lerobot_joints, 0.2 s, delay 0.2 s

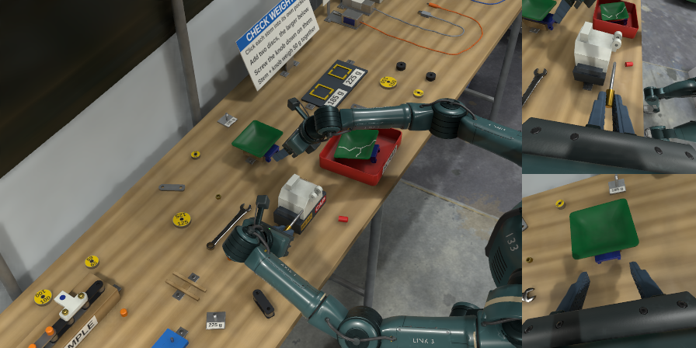R joints 85 19 -77 54 -127 68 46, 737 -182 61, 62 -9 -78, -14 -99 0, 66. L joints 74 17 -33 45 -89 102 -72, 603 109 106, -12 -76 -64, -99 15 0, 12. Torso joints 260. Base. Camera 148 1003 1395, 33 -59 -73, -90 -44 -6
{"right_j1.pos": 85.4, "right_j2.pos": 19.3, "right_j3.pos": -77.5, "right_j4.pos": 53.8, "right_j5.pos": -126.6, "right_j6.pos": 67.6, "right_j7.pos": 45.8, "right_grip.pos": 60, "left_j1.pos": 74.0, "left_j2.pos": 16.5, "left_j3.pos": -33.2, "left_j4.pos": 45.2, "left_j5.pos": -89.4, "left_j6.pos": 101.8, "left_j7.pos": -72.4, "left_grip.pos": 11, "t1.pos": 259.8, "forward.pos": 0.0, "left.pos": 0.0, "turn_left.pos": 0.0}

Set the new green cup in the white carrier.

{"right_j1.pos": 85.3, "right_j2.pos": 18.3, "right_j3.pos": -77.6, "right_j4.pos": 52.0, "right_j5.pos": -126.9, "right_j6.pos": 66.6, "right_j7.pos": 45.6, "right_grip.pos": 60, "left_j1.pos": 74.0, "left_j2.pos": 16.5, "left_j3.pos": -33.1, "left_j4.pos": 45.2, "left_j5.pos": -89.4, "left_j6.pos": 101.8, "left_j7.pos": -72.4, "left_grip.pos": 0, "t1.pos": 259.9, "forward.pos": -0.1, "left.pos": -0.2, "turn_left.pos": 0.0}
